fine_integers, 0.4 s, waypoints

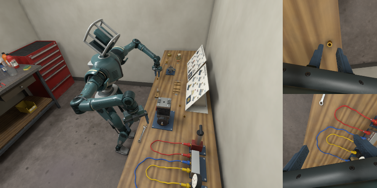R 452 -484 309, 12 -1 -99, 82 57 9, 110. L 374 450 55, 0 0 -100, -93 36 0, 32. Base. Camera 685 -986 992, -27 73 -63, 96 28 -9
45229,-48355,30868,14046,26843,743,11000,37397,45048,5525,-17704,25905,-46,3214,0,0,0

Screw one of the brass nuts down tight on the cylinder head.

45246,-48354,30861,14047,26845,741,11000,37403,45005,2371,-17815,25822,-37,3214,7,-14,0
